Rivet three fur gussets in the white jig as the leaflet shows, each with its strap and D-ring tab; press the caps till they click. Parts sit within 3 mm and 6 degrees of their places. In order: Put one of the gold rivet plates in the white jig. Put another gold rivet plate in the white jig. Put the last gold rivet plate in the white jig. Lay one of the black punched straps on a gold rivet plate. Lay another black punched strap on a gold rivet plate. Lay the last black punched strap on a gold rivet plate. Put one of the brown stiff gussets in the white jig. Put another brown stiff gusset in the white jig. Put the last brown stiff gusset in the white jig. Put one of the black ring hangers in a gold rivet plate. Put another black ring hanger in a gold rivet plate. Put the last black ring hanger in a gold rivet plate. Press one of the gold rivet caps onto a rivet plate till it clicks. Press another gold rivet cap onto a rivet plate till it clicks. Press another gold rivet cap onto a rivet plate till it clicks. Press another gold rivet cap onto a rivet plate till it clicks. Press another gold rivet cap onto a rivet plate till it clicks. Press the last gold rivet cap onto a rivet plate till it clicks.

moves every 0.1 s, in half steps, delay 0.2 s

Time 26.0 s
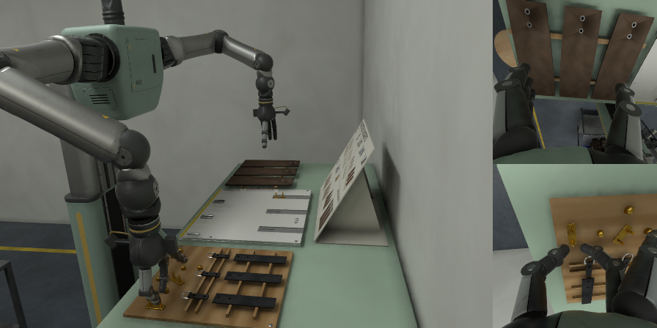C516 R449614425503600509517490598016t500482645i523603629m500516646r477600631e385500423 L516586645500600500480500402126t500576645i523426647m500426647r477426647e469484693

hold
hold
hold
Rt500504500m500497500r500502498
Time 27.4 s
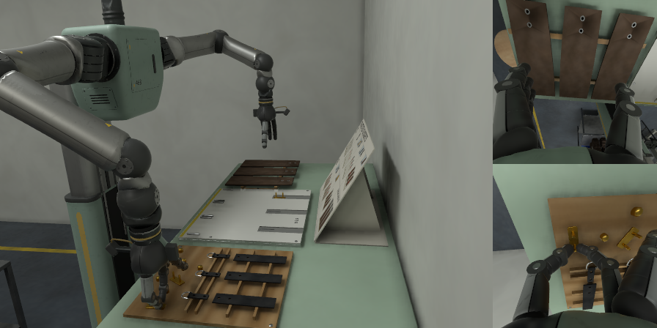C516 R449617425503600509517490598002t500489645i523602629m500509647r477599632e387501423 L516586645500600500480500402126t500576645i523426647m500426647r477426647e469484693

R498478501t500512494i500494505m500481491r500494505
R501468504i500494505r500493505
R505462514i500494504r500495503
R514466527
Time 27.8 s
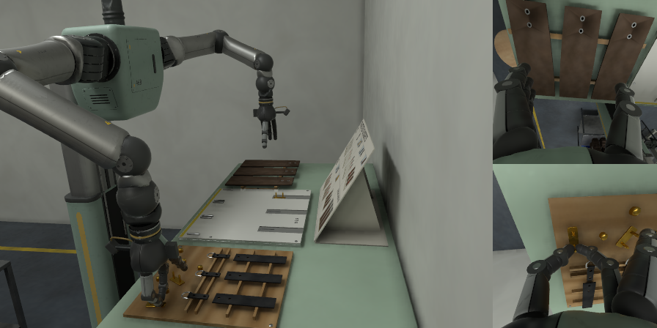C516 R449614425503600509517490598000t500491644i523595636m500508646r477593637e385500423 L516586645500600500480500402126t500576645i523426647m500426647r477426647e469484693

R523478538i500496502r500501499
R532490554501500502500i500495503
R543496573501502502500i500494503e552502497
R549498588i500494503m500481490e567506500
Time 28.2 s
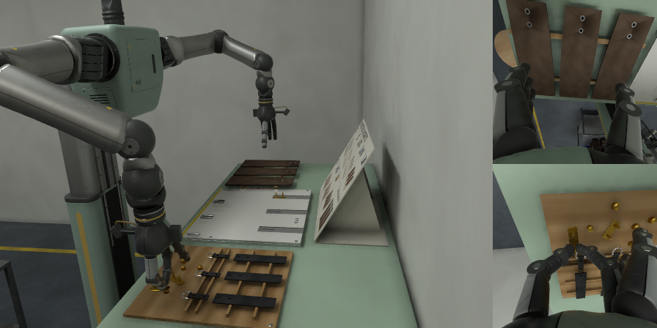C516 R453608431503600509517490598000t500491644i523588640m500508646r477585643e388500423 L516586645500600500480500402126t500576645i523426647m500426647r477426647e469484693

R554496592501500502500
R552500595i500495502
R556498593
R553498593501502502500
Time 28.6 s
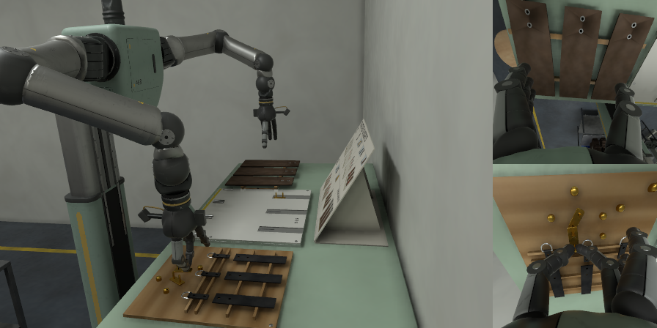C516 R462608448502599510518490598000t500491644i523582643m500508646r477584643e398501423 L516586645500600500480500402126t500576645i523426647m500426647r477426647e469484693

R556498593e595512525
R554498592
R556498593500500500500
R554498592
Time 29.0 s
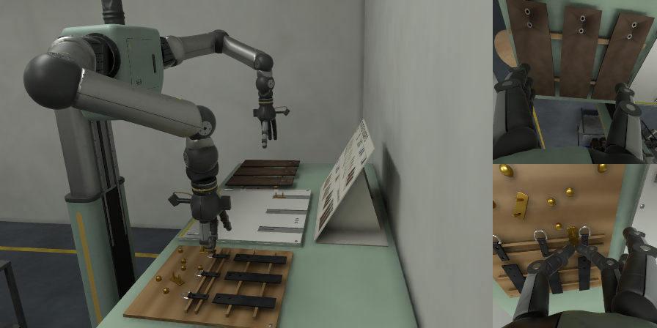C516 R474608468501599511519489598000t500491644i523579644m500508646r477584643e417504427 L516586645500600500480500402126t500576645i523426647m500426647r477426647e469484693

R552498591501500502500
R554498594e592512559
R554498592498502501500e589508564
R554498592e582510569
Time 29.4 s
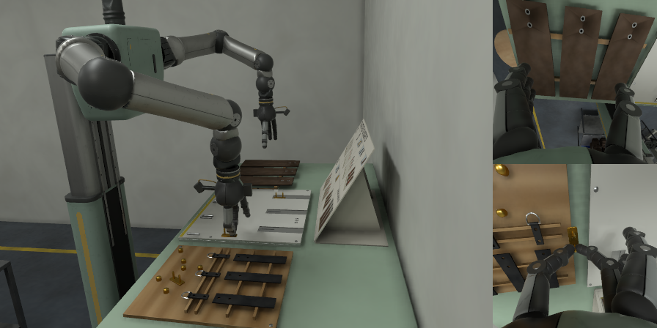C516 R486608488500599511519489598000t500491644i523579644m500508646r477584643e436508436 L516586645500600500480500402126t500576645i523426647m500426647r477426647e469484693

R553498593e575512572
R553498590501500502500e572508579
R554498592
R553498590
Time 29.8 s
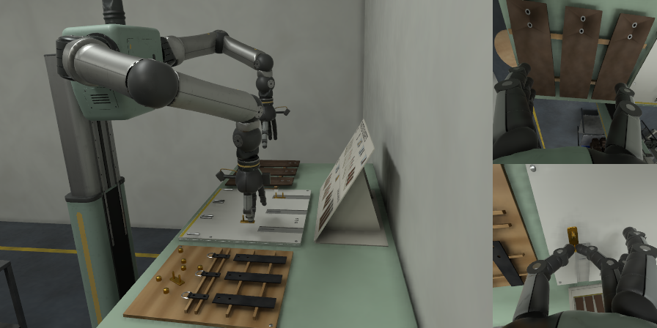C516 R498608509499599510520490598000t500491644i523579644m500508646r477584643e454510451 L516586645500600500480500402126t500576645i523426647m500426647r477426647e469484693

R554498592502502499500
R550504585
R540514572500500500500
R528522549500500500500
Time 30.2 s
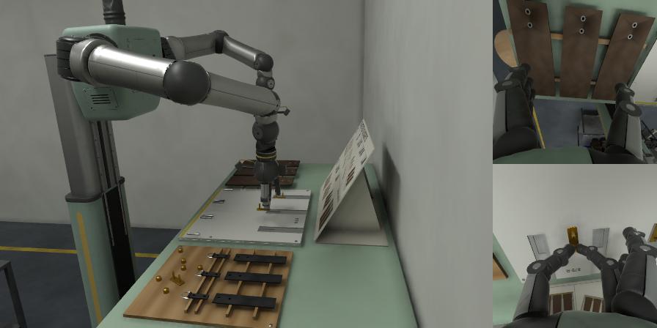C516 R511608529498599511521490597000t500491644i523579644m500508646r477584643e467511470 L516586646500600500480500402126t500576645i523426647m500426647r477426647e468484693

R513528521
R501522502
R498510497
hold
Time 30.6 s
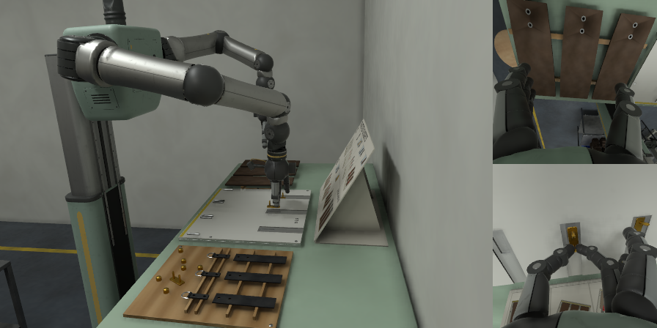C516 R517614541497599511521490597000t500491644i523579644m500508646r477584643e472515483 L516586646500600500480500402126t500576645i523426647m500426647r477426647e468484693

hold
hold
hold
hold
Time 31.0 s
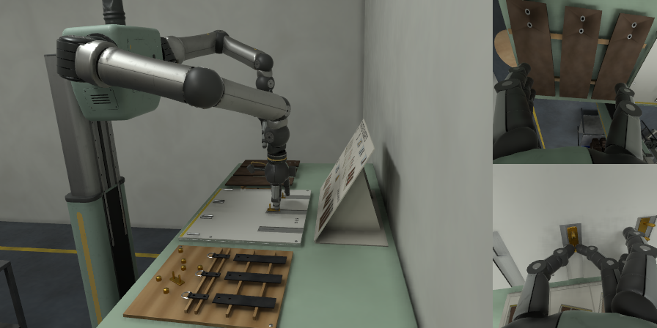C516 R517614541497599511521490597000t500491644i523579644m500508646r477584643e472516484 L516586645500600500480500402126t500576645i523426647m500426647r477426647e468484693

R496498495
hold
hold
R496498498
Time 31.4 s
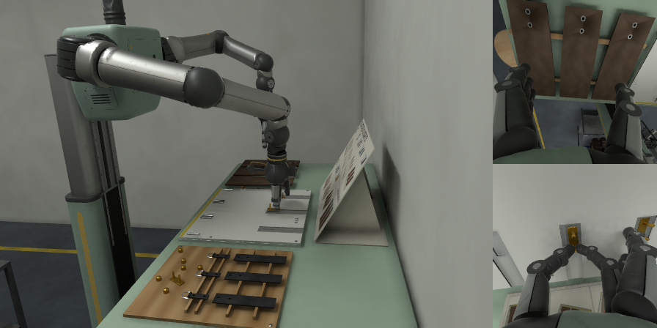C516 R517614541497599511521490597000t500491644i523579644m500508646r477584643e472516483 L516586646500600500480500402126t500576645i523426647m500426647r477426647e468484693

hold
hold
R498500497500504503500
R496504495501506504500
R496506495500504503500
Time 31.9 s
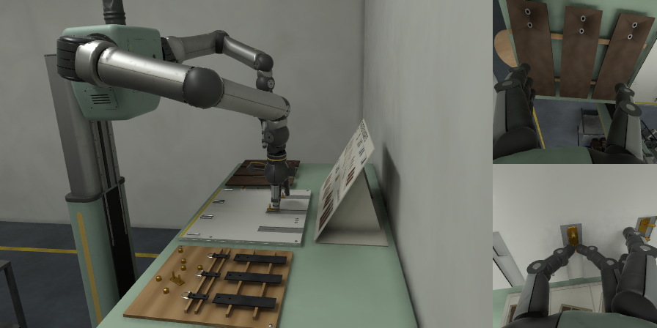C516 R517614540497599511521490597000t500491644i523579644m500508646r477584643e472516483 L516586646500600500480500402126t500576645i523426647m500426647r477426647e468484693

R498506497
R497506500
R497506500
hold
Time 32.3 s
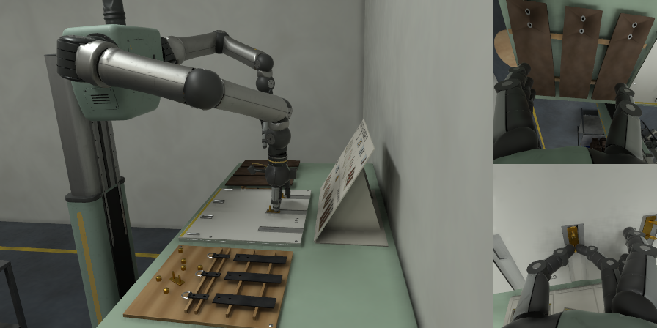C516 R517616540496599511524491597000t500491644i523579644m500508646r477584643e472517484 L516586645500600500480500402126t500576645i523426647m500426647r477426647e468484693

hold
hold
Rt500506498m500490496r500502499
Rt500500499m500499500r500501500
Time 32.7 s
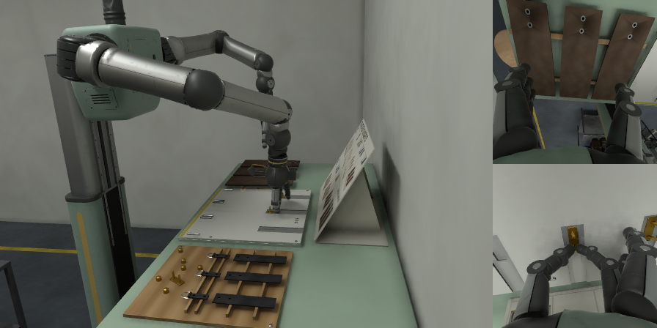C516 R517617540496599511524491597000t500491644i523579644m500508646r477584643e472517485 L516586645500600500480500402126t500576645i523426647m500426647r477426647e468484693

Rt500499500m500501500
hold
Rt500499500m500501500r500499500
Ri500502499r500501500
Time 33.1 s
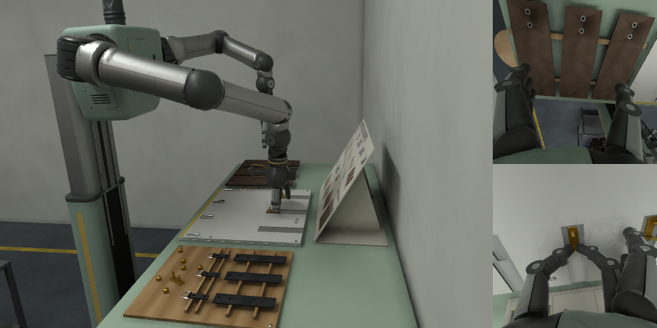C516 R517617540496599511524491597003t500489645i523579644m500510647r477585643e472517485 L516586645500600500480500402126t500576645i523426647m500426647r477426647e468484693

Rt500495500i500506497m500505500r500503498
Rt500493500i500514492m500506500r500511493
Rt500494500i500516490r500512492
Ri500515490r500513490
R496500498t500496501i500511492m500501500r500509493
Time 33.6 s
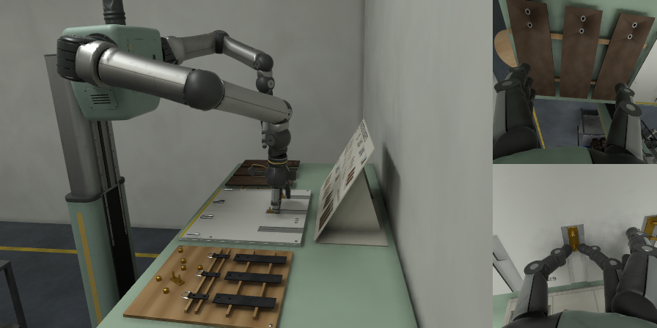C516 R517617540496599511524491597010t500486645i523585641m500514647r477588641e472517485 L516586646500600500480500402126t500576645i523426647m500426647r477426647e468484693

Rt500495501r500504497
R496492498i500504497r500504496
R496480495
R492466489t500495502r500503497e499480486
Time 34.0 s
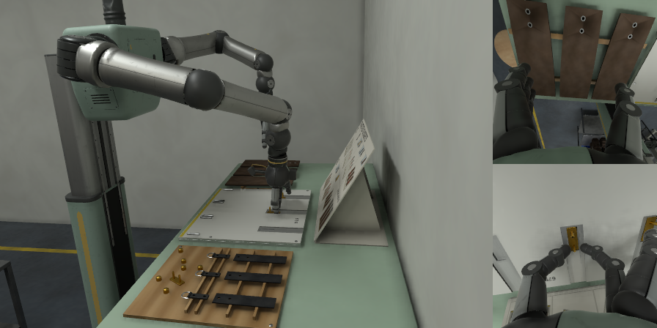C516 R517617540496599511524491597014t500484644i523601631m500516647r477600631e472517484 L516586646500600500480500402126t500576645i523426647m500426647r477426647e468484693

R481456474500502500500t500500501r500502498e495470466
R466462453500506500500t500501500
R449480431502512499500t500502499
R440492415500516497500
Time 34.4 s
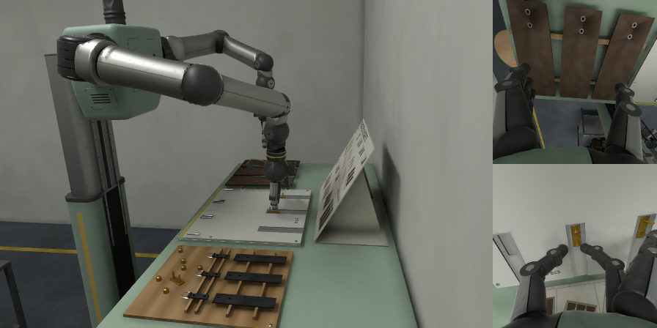C516 R516610537496599510524491597019t500480646i523603629m500516647r477599633e471513480 L516586645500600500480500402126t500576645i523426647m500426647r477426647e469484693

R437498410499514498500r500503498
R435500411499514498500r500505496
R434500410499514498500r500504496
R434500410500514500500r500503497e426490423
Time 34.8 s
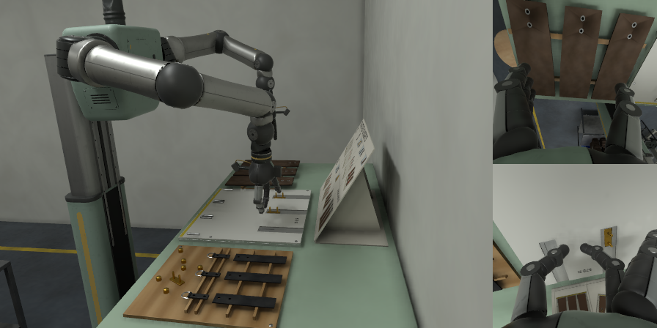C516 R503608518499599510535491593017t500482645i523603629m500516647r477599633e457512455 L516586645500600500480500402126t500576645i523426647m500426647r477426647e468484693

R434500407500514500500e424486429
R437498410499514498500r500504496
R436498408499514498500
R437500410500512497500
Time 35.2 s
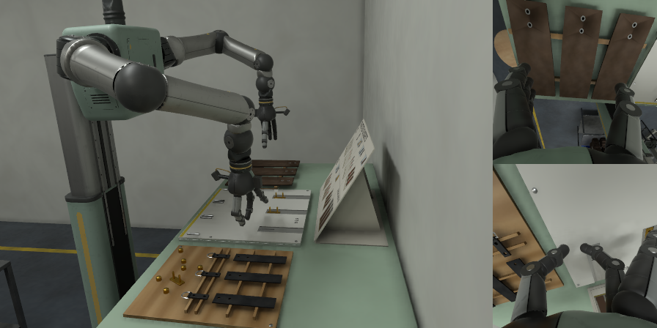C516 R491608501501599510543490590017t500482645i523603629m500516647r477600632e444510442 L516586645500600500480500402126t500576645i523426647m500426647r477426647e468484693

R437500410500512497500
R438498412499514498500
R437498410500514500500
R434500410500514500500
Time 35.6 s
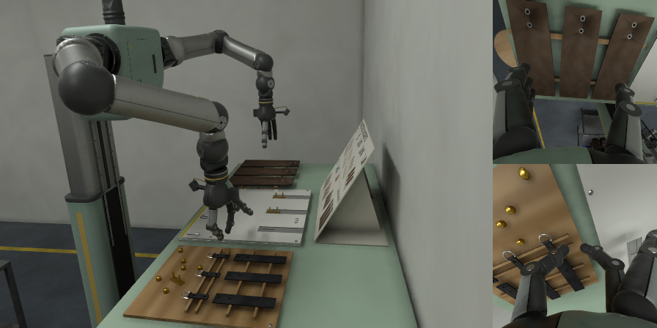C516 R478608481504599510552490585017t500482645i523603629m500516647r477600632e423508430 L516586645500600500480500402126t500576645i523426647m500426647r477426647e468484693

R437500410499514498500
R438500414499514498500
R442502421499514498500
R454508437499510498500
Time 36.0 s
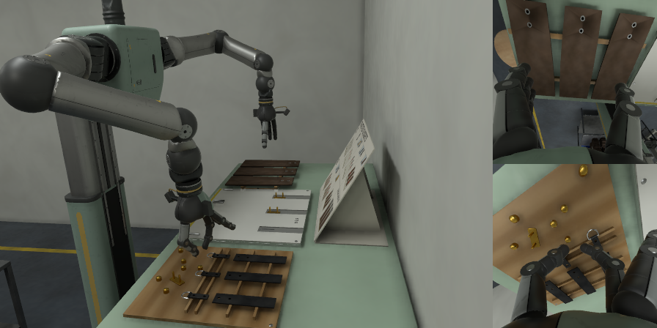C516 R464608461506599509560490579017t500482645i523603629m500516647r477600632e401504424 L516586645500600500480500402126t500576645i523426647m500426647r477426647e469484693

R473516463
R489514485
R498506497
hold
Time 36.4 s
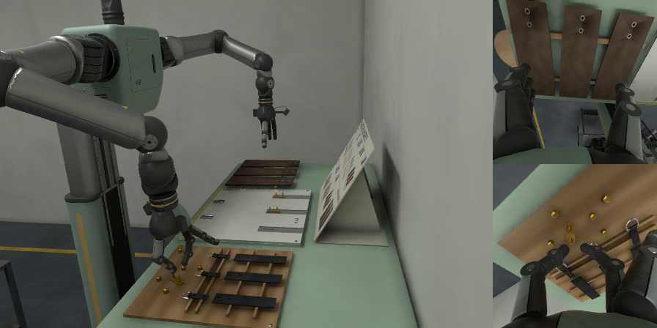C516 R455610447508599508566489575017t500482645i523603629m500516647r477600632e389501423 L516586645500600500480500402126t500576645i523426647m500426647r477426647e469484693

hold
R497498502
hold
hold
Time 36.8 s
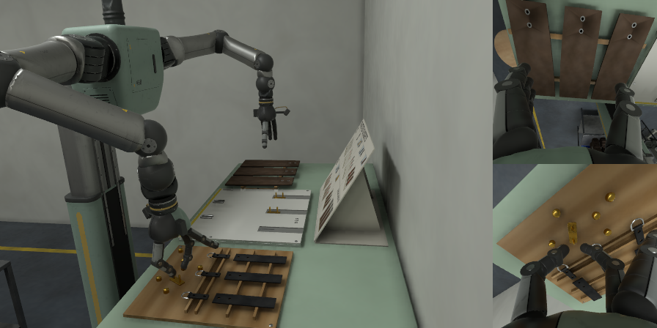C516 R455611447507599508566489575017t500482645i523603629m500516647r477600632e389501423 L516586645500600500480500402126t500576645i523426647m500426647r477426647e469484693

R500500503
R501500504
hold
hold
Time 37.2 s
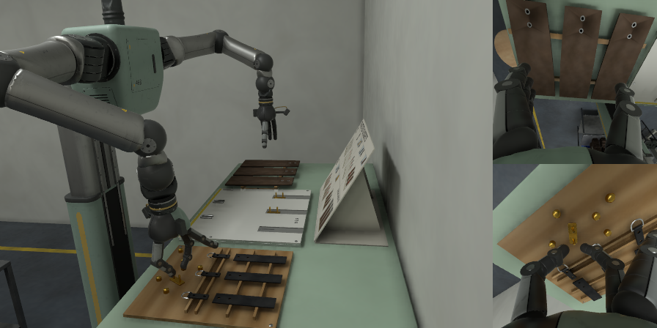C516 R455611447507599508566489575017t500482645i523603629m500516647r477600632e389501423 L516586645500600500480500402126t500576645i523426647m500426647r477426647e469484693

hold
R497508500499504498500
R497520500
R497524500
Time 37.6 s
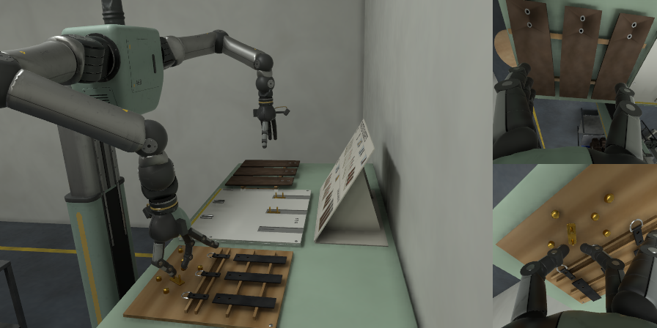C516 R455612447508599508566489574017t500482645i523603629m500516647r477600632e389502423 L516586645500600500480500402126t500576645i523426647m500426647r477426647e469484693

R497520500500502500500
R498512501
hold
R498498501
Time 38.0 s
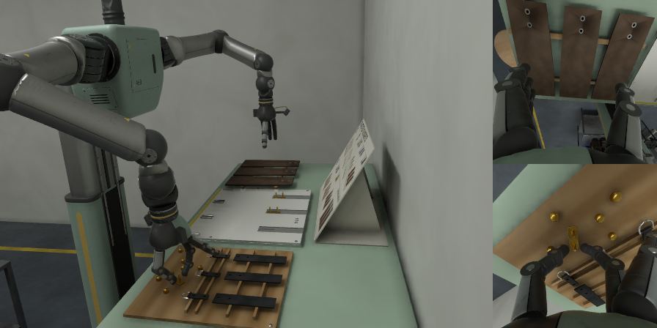C516 R455617447508599507568489573017t500482645i523603629m500516647r477600632e390503423 L516586645500600500480500402126t500576645i523426647m500426647r477426647e469484693

hold
Rt500501500m500497500r500503497
Rt500504500m500494500
hold
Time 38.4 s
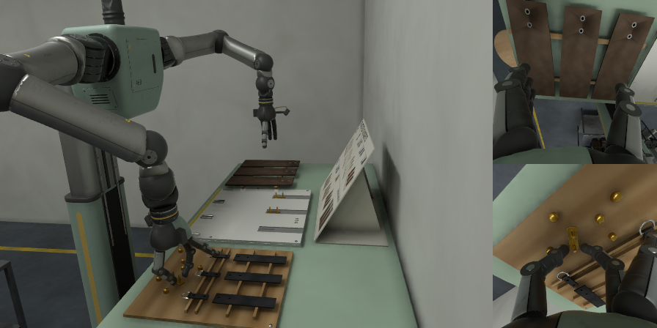C516 R455617447508599507568489573016t500482645i523603629m500516647r477600632e390503423 L516586645500600500480500402126t500576645i523426647m500426647r477426647e469484693

Rt500504500m500494499
Rt500504500m500494499
Rt500504500m500495500
Rt500504500m500495500
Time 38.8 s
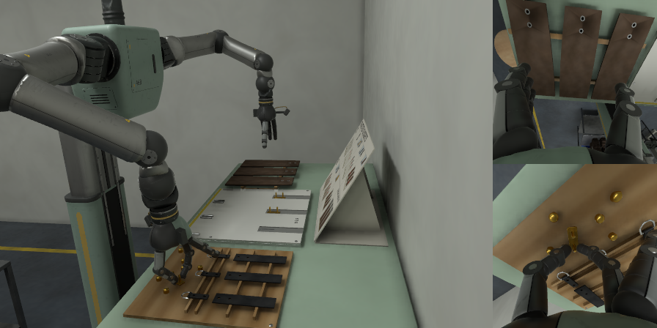C516 R455617447508599507568489573006t500486645i523603629m500510647r477599632e390503423 L516586645500600500480500402126t500576645i523426647m500426647r477426647e469484693

Rt500502499m500497498r500503497
Rt500506497i500498502m500489494r500501499
Rt500511495i500494505m500483491r500498502
R498496501t500512495i500492506m500482491r500495504
R498486501t500512495i500493505r500494504
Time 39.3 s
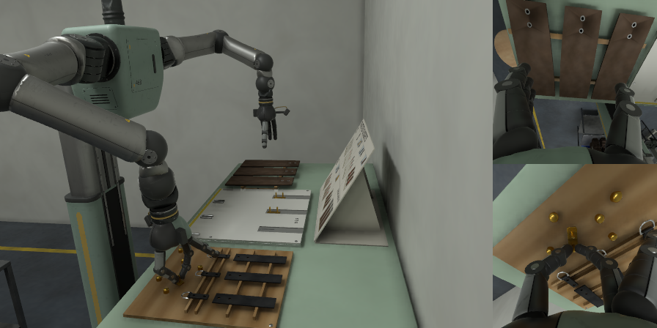C516 R455617447508599507568489573000t500488645i523602630m500506646r477598633e390503423 L516586645500600500480500402126t500576645i523426647m500426647r477426647e469484693

R498474501i500494505r500494504
R505466506t500508497i500493504m500488495r500494504
R511464515500498500500t500504498i500493504m500493497r500493504
R520474525500494500500i500497502
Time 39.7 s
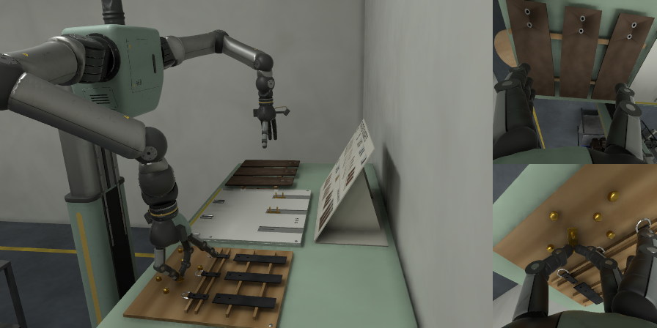C516 R455614447508599507568489573000t500489644i523594636m500506646r477591638e389502423 L516586645500600500480500402126t500576645i523426647m500426647r477426647e469484693

R532484536501490502500m500492496e542504499
R548492552501486502500r500496502e570510504
R560496565501482502500e588512508
R567500575501480502500
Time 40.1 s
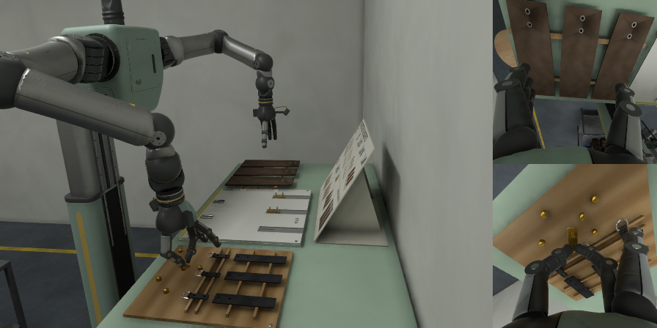C516 R460609452508599508564489576000t500488644i523586642m500506646r477585642e393502423 L516586645500600500480500402126t500576645i523426647m500426647r477426647e469484693

R569498578500480503500r500497501
R568498576500482503500
R569498578501482502500
R568498576501482502500e597508541
